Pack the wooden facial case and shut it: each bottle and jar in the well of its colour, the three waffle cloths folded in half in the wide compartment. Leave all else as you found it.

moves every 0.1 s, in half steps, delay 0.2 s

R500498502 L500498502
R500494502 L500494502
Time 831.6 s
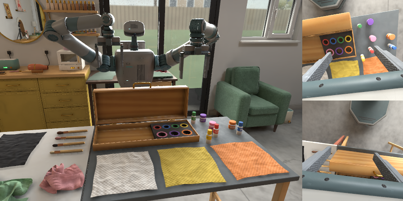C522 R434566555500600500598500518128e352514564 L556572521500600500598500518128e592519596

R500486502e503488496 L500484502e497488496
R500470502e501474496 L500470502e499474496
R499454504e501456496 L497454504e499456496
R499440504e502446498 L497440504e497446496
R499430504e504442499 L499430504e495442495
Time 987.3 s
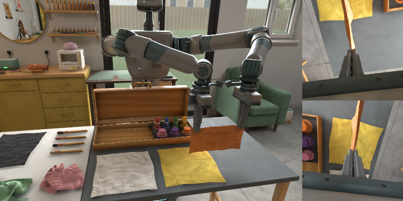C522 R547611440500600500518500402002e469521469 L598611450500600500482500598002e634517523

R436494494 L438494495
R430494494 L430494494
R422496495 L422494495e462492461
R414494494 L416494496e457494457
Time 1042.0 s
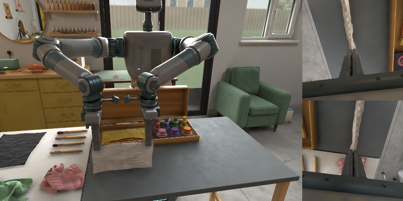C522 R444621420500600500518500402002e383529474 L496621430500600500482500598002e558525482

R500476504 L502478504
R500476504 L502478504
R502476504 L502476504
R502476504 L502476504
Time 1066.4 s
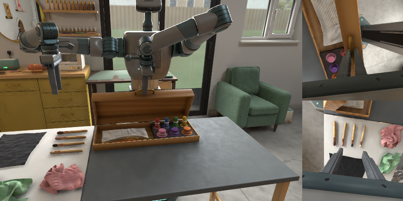C522 R388579472500600500518500402058e332528533 L489590505495594533483467593010e572497491

L505512474506500503500
L505514476
L505514476506500503500
L505514476
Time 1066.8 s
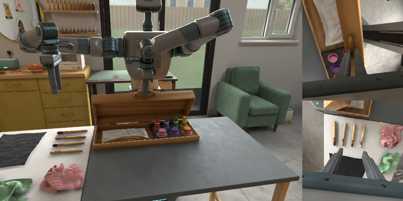C522 R388579472500600500518500402058e332528533 L490592501494593536483463592010e573501490

L505516476506500503500
L505516476
L505516476506502503500
L505516478
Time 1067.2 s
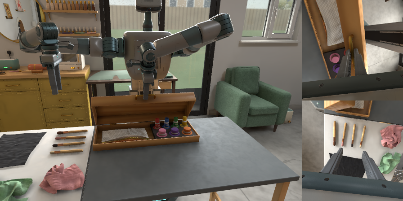C522 R388579472500600500518500402058e332528533 L490594497493592539483460590010e574506489

L505518478506502501500
L504518480
L504518480506500503500
L502518482e493522493
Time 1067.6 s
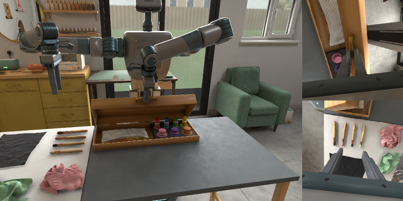C522 R388579472500600500518500402058e332528533 L491596492493590542483457589010e574510488

L501514488504500502500
hold
hold
hold
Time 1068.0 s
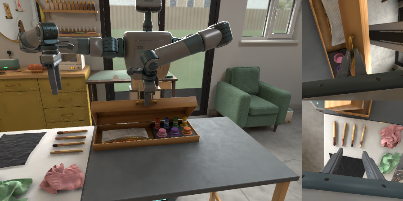C522 R388579471500600500518500402058e332528533 L492599489493589545484455588010e573513487

hold
L500506498
L501510492502500502500
L501516488504500502500
L502516486506500503500
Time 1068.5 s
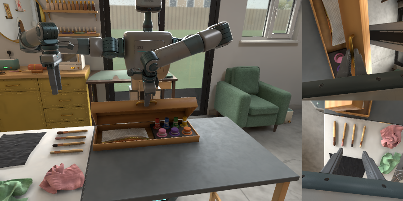C522 R388579472500600500518500402058e332529533 L492600488492589545484454587010e573514486

L502518486
L502518486504500502500
L501518488504500502500
L501518488504500502500
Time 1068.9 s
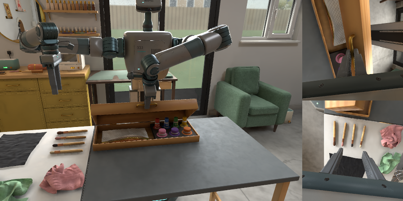C522 R388579471500600500518500402058e332529533 L492602485492588548484452586010e573517486

L501518488504500502500
L501520488504500502500
L501520488504500502500
L501520490504502502500
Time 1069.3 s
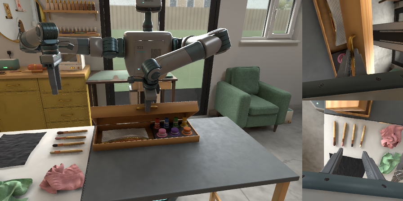C522 R388579472500600500518500402058e332529533 L493605483492586550484450585010e572521485

L501520490504502502500
L501520490506502503500
L501520492
L501520492506500503500
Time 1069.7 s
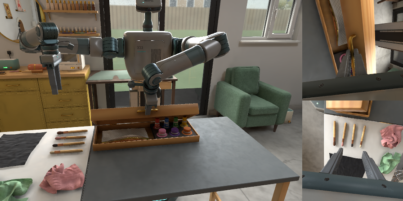C522 R388579471500600500518500402058e332528533 L494608480491585552484447584010e571524484

L501520492
L501520492504500502500
L501520492504500502500
L501522492504500502500
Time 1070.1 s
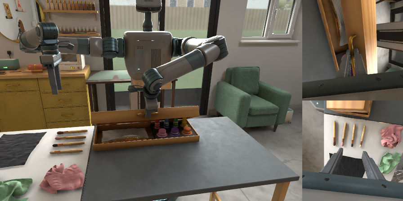C522 R388579471500600500518500402058e332529533 L494611478491583555484445582010e569528483

L501522492506500503500
L501522494
L501522494504500502500
L501522494504500502500
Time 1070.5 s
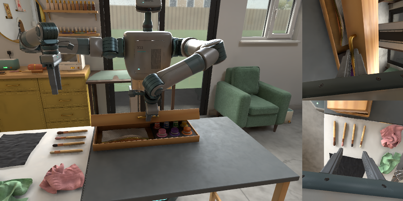C522 R388579472500600500518500402058e332529533 L494614475491582557485443580010e568532483

L498522496504502502500
L498522496506502503500
L498522496
L498522496506500503500
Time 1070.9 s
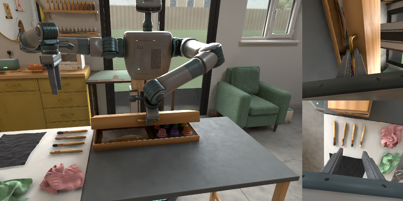C522 R388579471500600500518500402058e332529533 L495618473490580559485440579010e566536482

L498522498
L498522498504500502500
L498524498504500502500
L498522498504500502500
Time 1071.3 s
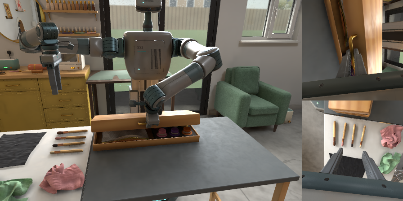C522 R388579471500600500518500402058e332529533 L495621472490578561485438577010e564540482

L498516502504500502500
hold
hold
L497500508
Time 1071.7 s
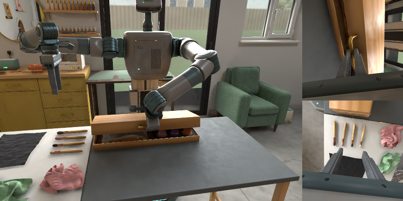C522 R388579471500600500518500402058e332529533 L495625470490577563485436576010e562544482

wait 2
L497502506
L497504506
L500508504502500502500
L500508502
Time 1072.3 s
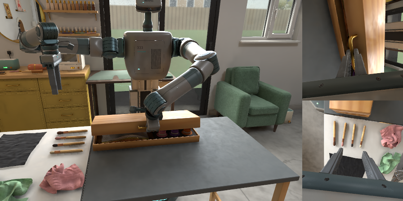C522 R388579471500600500518500402058e332529533 L495626470489577563485436575010e562545482

L500510502
L500510502502502502500
L500510502
L500510502502502502500
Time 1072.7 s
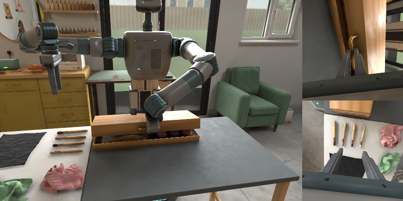C522 R388579472500600500518500402058e332529533 L495627470489576564485435575010e561546482

L500510502502500502500
L500510504502500502500
L500510504502500502500
L500510504502500502500
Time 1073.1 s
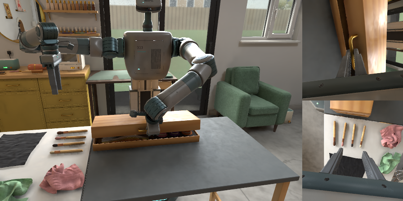C522 R388579471500600500518500402058e332528533 L496629469489575565486434574010e560548482

L500510504
L500510504502500502500
L500510504
L500510504504502502500
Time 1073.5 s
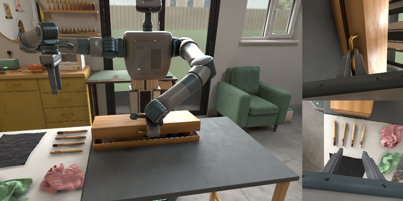C522 R388579471500600500518500402058e332528533 L496631469489574566486433573010e559550482

L500510504
L500510504
L500510504502500502500
L500510504
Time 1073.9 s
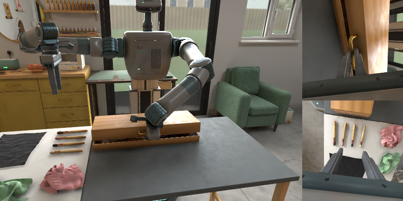C522 R388579471500600500518500402058e332528533 L496633468488573567486432572010e557552482

L500510504502500502500
L500510504
L500510504502502502500
L500510504
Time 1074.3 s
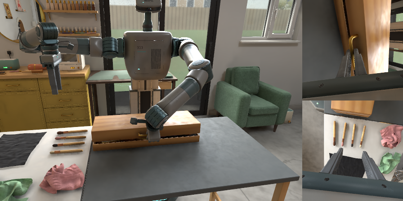C522 R388579471500600500518500402058e332528533 L496635468488572568486431571010e556554483

L499510506502502502500
L499508506502500502500
L499508506
L499510506502500502500
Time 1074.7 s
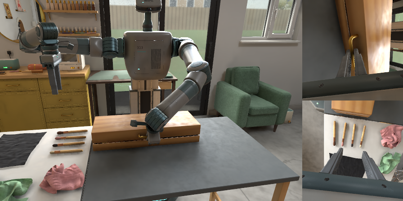C522 R388579471500600500518500402058e332528533 L496637468488572569486430570010e555556483

L499510506
L499510506504502502500
L499510506
L499510506
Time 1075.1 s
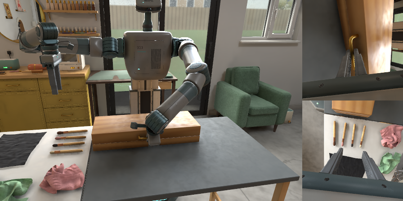C522 R388579471500600500518500402058e332528533 L496638468488571569486430570010e554558483

L502498502500500500500
L502498504
hold
hold
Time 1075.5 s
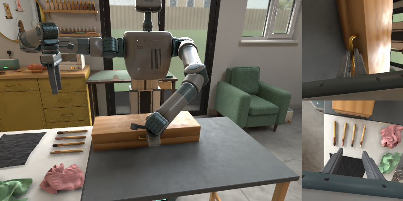C522 R388579472500600500518500402058e332528533 L496638468488570571487428569010e552559484

hold
hold
L499498506500500502510
L499498506500502502506
hold
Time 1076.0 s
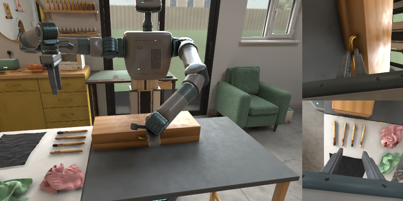C522 R388579471500600500518500402058e332528533 L496638468488570570486429569010e552559483

L502496502
L502494498
L503490492
L504486486
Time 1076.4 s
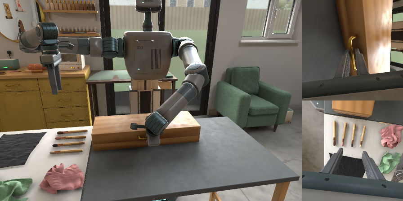C522 R388579472500600500518500402058e332528533 L496638468488570571488428569016e552559483

L506480481
L507474477
L507464475
L507456477
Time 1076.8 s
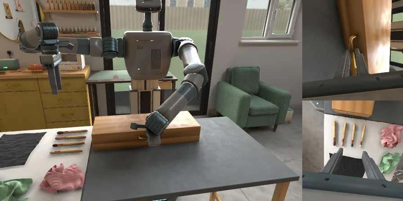C522 R388579472500600500518500402058e332528533 L496637466488570571487428569016e551559483

L506452483
L503452490
L502460496
L502468500
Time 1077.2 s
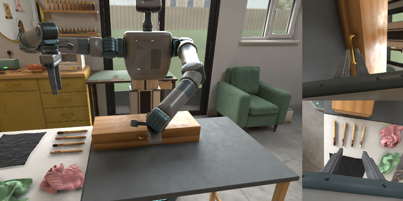C522 R388579471500600500518500402058e332528533 L497631461488570570487429569016e548556483

L502478502
hold
hold
hold
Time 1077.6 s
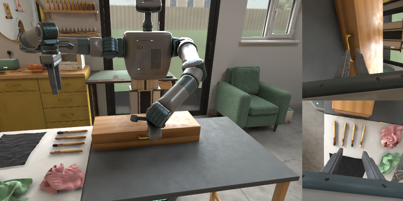C522 R388579472500600500518500402058e332528533 L497625460488570570488429569016e549553482

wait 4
L503498504
hold
hold
hold
L506488503496500500504
